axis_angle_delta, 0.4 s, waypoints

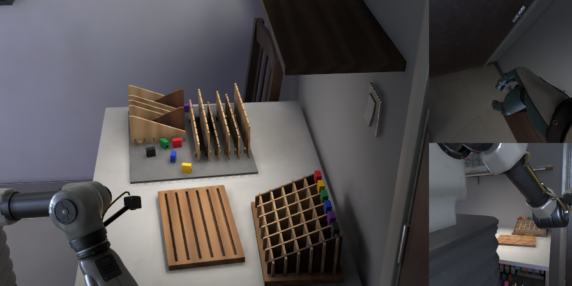R 611 -453 185, 3 -2 -100, 67 -74 4, 29, tips 15 23 125, 24 66 125, 6 68 126, -10 40 66, -21 39 60. Base. Camera 841 -1266 1067, -7 85 -53, 100 8 -1

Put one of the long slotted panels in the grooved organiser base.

position: 0.1 0.2 0.0; rotation: -0.88 0.47 0.00 0.2; gripper: 1.8; thumb: 0.0 0.7 -0.1; index: 0.0 -0.4 0.0; middle: 0.0 -0.5 -0.1; ring: 0.0 0.0 0.0; little: 0.0 0.0 0.0
base: 1.1 3.2 8.5
